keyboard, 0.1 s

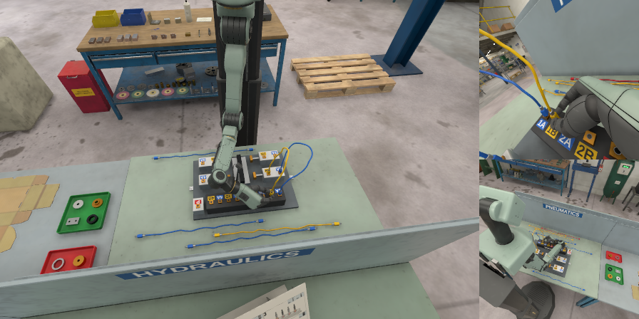R 132 934 526, 74 54 40, 45 3 -89, 2, tips 21 42 148, 22 73 150, 8 54 76, -14 52 67. Base. Camera 1033, -1 79 62, 100 1 0

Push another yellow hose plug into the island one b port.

> a4 r5 s2 thumb 0 -2 0 index -1 2 1
